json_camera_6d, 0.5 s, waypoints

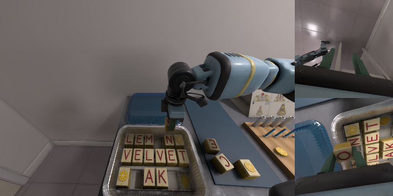R 95 103 413, 1 78 62, -2 62 -78, 45. L -415 195 229, 0 78 63, 1 -63 78, 50. Base. Head -10 38. Camera 454, 0 -78 -62
{"right": {"position": [0.095, 0.103, 0.413], "rotation": [1.000, 0.008, -0.018, -0.019, 0.624, -0.781], "gripper": 0.045}, "left": {"position": [-0.415, 0.195, 0.229], "rotation": [-1.000, -0.005, 0.011, 0.012, -0.626, 0.779], "gripper": 0.050}, "base": [0.000, 0.000, 0.000], "head": [-0.182, 0.669]}

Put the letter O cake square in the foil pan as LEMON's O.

{"right": {"position": [0.051, 0.142, 0.396], "rotation": [1.000, -0.002, 0.008, 0.008, 0.618, -0.786], "gripper": 0.044}, "left": {"position": [-0.415, 0.195, 0.229], "rotation": [-1.000, -0.005, 0.011, 0.012, -0.627, 0.779], "gripper": 0.050}, "base": [0.000, 0.000, 0.000], "head": [-0.182, 0.669]}
